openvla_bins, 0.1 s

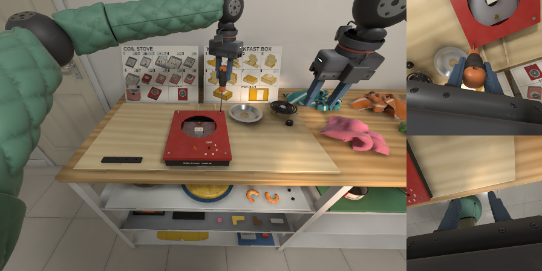R 305 -90 422, 1 65 76, 100 1 -2, 50. L 77 -228 623, 0 76 65, -81 -38 45, 32. Base. Camera 476, 0 -75 -66

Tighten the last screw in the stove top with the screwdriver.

128 128 128 128 128 128 117 128 128 128 128 128 128 53 128 128 128
